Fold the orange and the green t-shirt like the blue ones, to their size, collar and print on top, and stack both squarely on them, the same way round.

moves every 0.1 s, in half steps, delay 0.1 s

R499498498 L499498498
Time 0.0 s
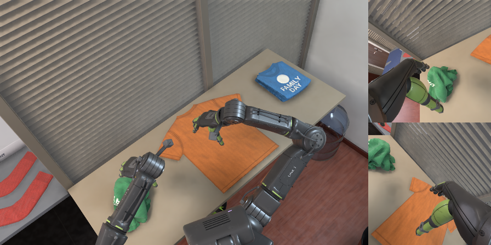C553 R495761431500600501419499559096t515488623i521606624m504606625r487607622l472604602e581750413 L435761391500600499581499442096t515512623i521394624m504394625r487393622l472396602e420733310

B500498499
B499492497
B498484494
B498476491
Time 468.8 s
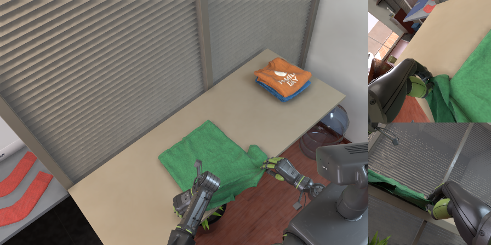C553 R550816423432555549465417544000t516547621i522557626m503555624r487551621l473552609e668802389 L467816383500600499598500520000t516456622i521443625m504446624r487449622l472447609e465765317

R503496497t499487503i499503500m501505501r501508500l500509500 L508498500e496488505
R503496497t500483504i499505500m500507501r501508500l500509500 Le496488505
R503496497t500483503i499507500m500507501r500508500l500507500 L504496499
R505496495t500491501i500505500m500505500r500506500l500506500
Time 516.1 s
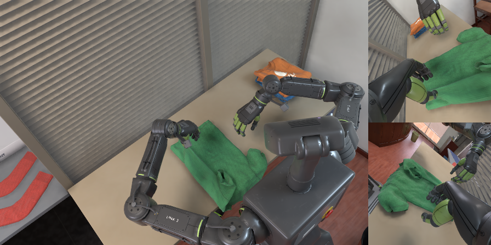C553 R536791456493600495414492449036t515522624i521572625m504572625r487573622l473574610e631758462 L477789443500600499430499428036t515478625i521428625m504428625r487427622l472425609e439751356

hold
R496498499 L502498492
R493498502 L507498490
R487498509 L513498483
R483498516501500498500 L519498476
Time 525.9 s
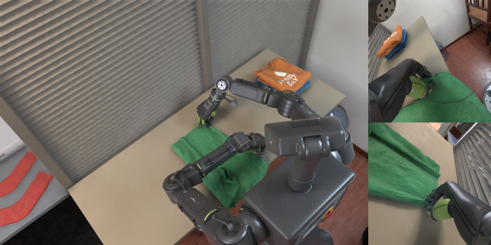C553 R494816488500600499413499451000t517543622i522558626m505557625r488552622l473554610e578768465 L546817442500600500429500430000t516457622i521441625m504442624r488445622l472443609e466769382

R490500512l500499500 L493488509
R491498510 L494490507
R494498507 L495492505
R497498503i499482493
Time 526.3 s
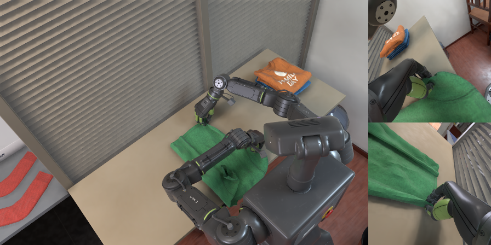C553 R492816490500600499413500451000t517544622i521558626m505557625r488551622l473553610e574767464 L545815444500600500429500430000t516457622i520441625m504442624r488445622l472443609e465767382

R498498499 L500496500
Rt502522489
hold
hold
R501498498502500499500 L499496496
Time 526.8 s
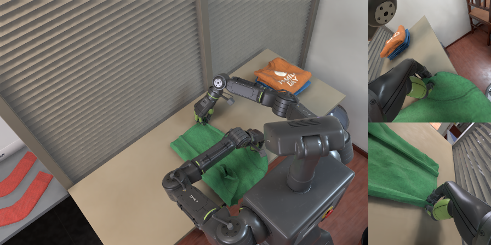C553 R492816491500600500413500451000t516543622i520558626m505557625r488551622l473553610e573766464 L544815444500600500429500430000t516457622i520441625m504442624r488445622l472443609e465767383

R499496498 L499494496
R499494496503500497500 L497492495502502499500
R499492496504500495500 L495488495503502497500
R497488495506502493500 L493484494504500495500
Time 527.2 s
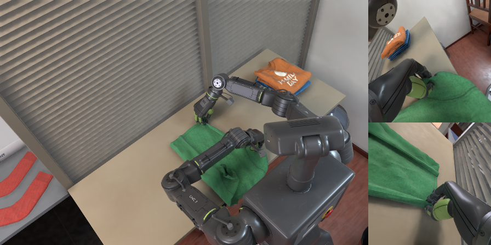C553 R492816491502600501413502451000t516543622i520558626m505557625r488551622l473553610e573766464 L544814444501600501428501430000t516457622i520441625m504442624r488445622l472443609e465767382

R496486493506502493500 L492482491504500495500
R496486491509502492500r500499500 L491480487504500495500
R495486490509502490500 L487478486506500493500
R493486490509502490500 L485478485506500493500
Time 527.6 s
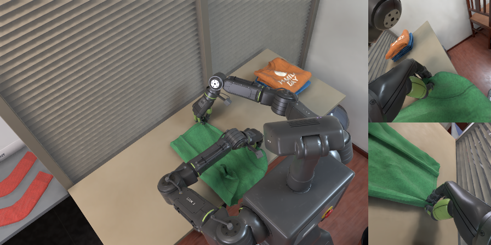C553 R491814490507600506412509453000t516544622i520558626m505554624r488551622l473553610e572764465 L543811443504600503428505430000t516457622i520441625m504442624r488445622l472443609e462767380

R491488489509502490500 L484480485506500493500
R489488487509502490500 L482480482506500493500
R489488487509502490500 L479480479507502491500
R488490484512504489500 L476480476507502491500
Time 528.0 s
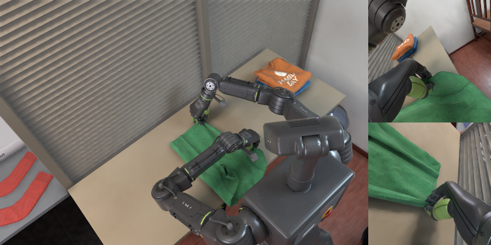C553 R489811489516598513413520455000t516544622i520558626m505554624r488551622l473553610e569761465 L539806440510599508429513431000t516457622i520441625m504442624r488445622l472443609e457767375

R484492483512504489500 L472480473507500491500
R481492480509502490500 L471482471507500491500
R481492480509502490500 L469486470507500491500
R483494480510502488500 L471490471506500493500
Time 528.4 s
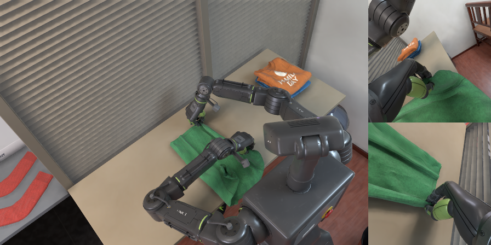C553 R486810486523596519413529459000t516544622i520558626m505554624r488551622l473553610e564759463 L534803436516598513429520432000t516457621i520441625m504442624r488445622l472443609e450767366

R484496483511502491500 L472494473506500493500
R484498483510502493500 L474498474506500493500
R486500484509502492500 L474502476506500493500
R486502484509502492500 L476502476504500493500
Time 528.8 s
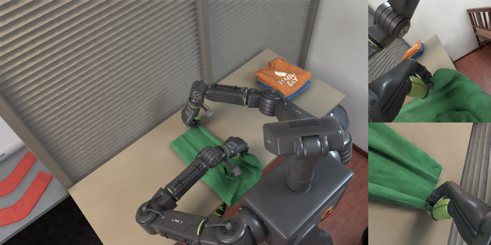C553 R482810483530592525415538463000t516544622i520558626m505554624r488551622l473553610e559757461 L528801430521596517431527433000t516457621i520441625m504442624r488445622l472443609e444768355

R486502484509502492500 L476504476504500493500e482496455
R488502484509502492500 L477506477506500493500e484496456
R488504484509502492500 L477510479506500493500
R488508484508502494500 L477512477506500493500
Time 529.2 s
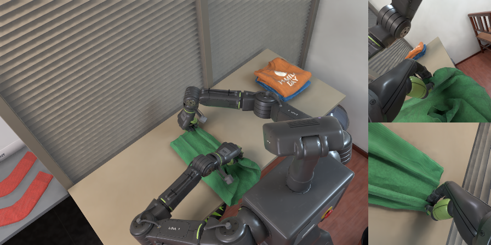C553 R479811480537588530418547467000t516544622i520558626m505554624r488551622l473553610e553756458 L521803425527594522433535435000t516456621i520441625m504442624r488445622l472443609e441768346

R485508485508502494500 L477514477506500493500
R487508486506502493500 L481514480504500495500
R491506487506500493500 L484514483504500495500
R495506490505500495500 L487514488503500497500
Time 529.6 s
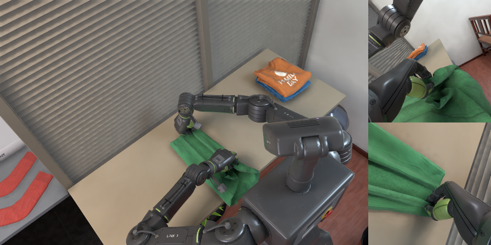C553 R476813477543584534420552471000t516544622i520558626m505554624r488551622l473553610e547755454 L516806421532591525435540436000t516456621i520441625m504442624r488445622l472443609e439769336

R496504493505500497500 L490512491502500499500
R497504495 L496508493502500499500
R501502498502502499500 L499504496
hold
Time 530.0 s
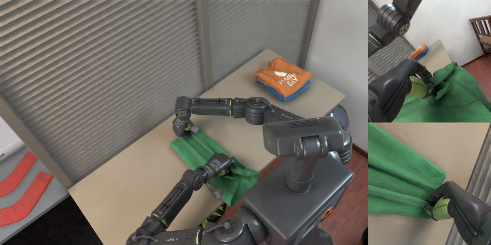C553 R474814476544582536421555472000t516544622i520558626m505554624r488551622l473553610e544755451 L514808420534590527436543437000t516456621i520441625m504441624r488445622l472443609e438769331

R502498499500500500500
hold
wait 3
R508496500 L506498500
hold
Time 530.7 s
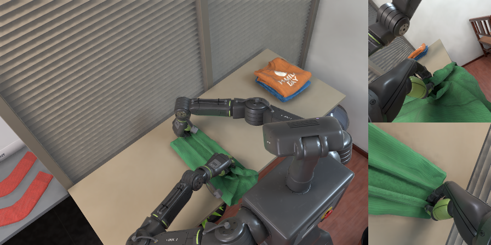C553 R474814476545581537421556473000t516544622i520558626m505554624r488551622l473553610e543755450 L514808419534590527436543437000t516456621i520441625m504441624r488445622l472443609e438769331

L506498500
hold
hold
R502498499 L501498498
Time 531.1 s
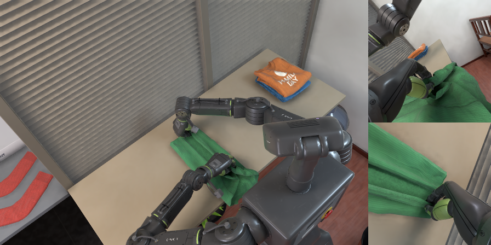C553 R475814476545581537421556473000t516544622i520558626m505554624r488551622l473553610e544755451 L515808420534590527436543437000t516456621i520441625m504441624r488445622l472443609e438769331

R502500499 L499500498501500498500
R501500498501500498500 L492502498503500497500
R501498496t502519491i500484494 L490504497t502481491
R499496496502500499500t501513495i500487496m500497499 L491504495502500499500t502483492i500514495
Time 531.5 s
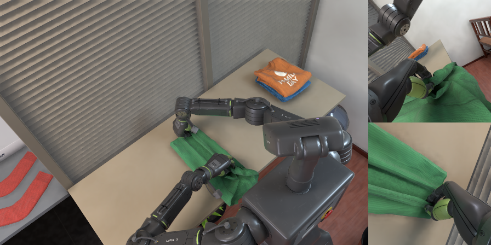C553 R475814476546581537422556473000t516544622i520558626m505554624r488551622l473553610e543755450 L513809419535589528436544437000t516456621i520441625m504441624r488445622l472443609e438769330

R499498496t500511496i499488496m499498499 L493502494502500499500t502484493m500504499
R499496496t499507498i499492497m499500500r500502500l499502500 L497498495t501490496i501510497m500503500r500499500l500499500
R501492496499500502500t499497500i500499498m500505500r500508500l499507500 L501496496t500503501i501502499m500498501r500494500l500494500
R501490496t499489502i500504499m500508501l499510500 L501494498t499512502i501496500m500495501r500492500
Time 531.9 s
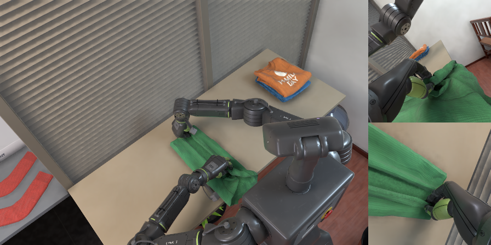C553 R474814475546580537422557474000t516543623i521557626m504554624r488551622l473553610e542755449 L511809418536589529437546438001t516457622i520441625m504441624r488445622l472443609e438769327

R502490494497500503500t499488502i500504500m500507501r500508500l500507500 L501494498t499514502i500494500m500494500r500492500l500493500
R500490494496500505500t499487502i500509501m500508501r500508500l500509500 L499494496498500501500t499516502i500490501m500493501r500492500l501492500
R500490494496502507500t500493500i500506500r500508500 L497496495497500503500t500508501i500494500m500495500
R500490494494502507500t500493500i500507500m500507500r500509500l500508500e507494506 L496496493497500503500t500508500i500493500m500493500r500492500l500491500
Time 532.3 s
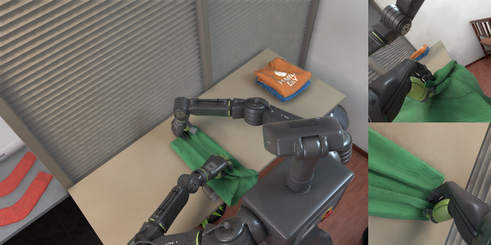C553 R473813474544582536421555473016t515531625i521562626m504563625r488561622l472564610e543755450 L511809418536589529437546438021t515471624i521435625m504435625r487435622l472434609e438769327

R498490491493502509500t500496500i500503500m500504500r500505500l500504500 L494494492496500505500t500504500i500496500m500496500r500495500l500494500
R498486491495504511500t500495500i500505500m500505500r500505500l500505500 L493492490495498505500t500506500i500495500m500494500r500494500l500494500
R498486491495504511500 L491492489495498505500l500496500
R499482489493504510500 L485490485495496505500
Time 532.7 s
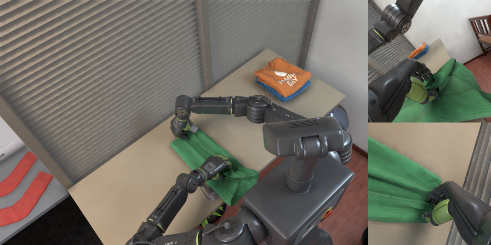C553 R472811473539586532417548472029t515525625i521569625m504570625r487570622l472572610e545755453 L508808416533591526436542436035t515478624i521428625m504428625r487427622l473425610e437767326

R499476487492506512500t500498500m500501500r500501500l500501500 L480486484494494507500i500498500r500499500
R501472488492508514500r500501500 L478484481492494506500i500499500
R503472488492508514500i500501500m500501500r500501500l500501500 L476482481493494504500m500499500r500499500
R503474488492506512500 L476482481493494504500e493472481
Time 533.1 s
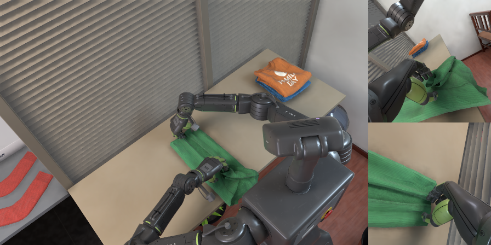C553 R471807470532591526412539474035t515522624i521572625m504572625r487572622l472574610e550755456 L504806413528593523437536432041t515481624i521425625m504426625r487425622l472423610e435763322

R505474491492508512500 L476482483492494506500
R508474494494512513500 L478482483493490504500
R512476495494516513500 L479480488493484502500m500501500r500501500
R514476496495518511500 L476478491491480502500
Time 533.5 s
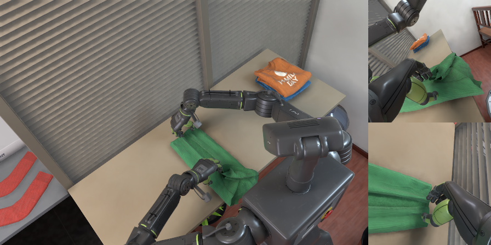C553 R471801468525595519407529478036t515522624i521572625m504573625r487573622l472575610e555756459 L498802409524595519440530426041t515481624i521425625m504425625r487424622l472423610e434757317

R515478498495520511500 L475478493491478502500t500499500l500501500
R516478501495520511500 L472480496492476500500i500501500
R518478503495520511500 L471478500494476500500i499500500r500501500
R520478504495522511500 L468476503494478500500i500501500m500501500
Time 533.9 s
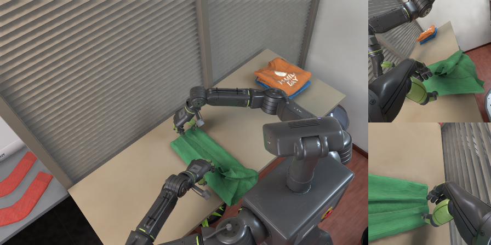C553 R473797467519597513402520491036t515522624i521572625m504573625r487573622l472575610e562757463 L491798407520596517452525416040t515481624i521425625m504426625r487425622l472423610e434754313

R522478504495522511500e533496516 L465476505492478500500m500501500
R526478505495520511500e535498514 L464476509491476502500t501495499i500502500
R527478508495520511500 L464474510493478502500t500499500i500500501l500501500
R529480508495520511500 L463474512494478500500t500496500i500502500m500501500
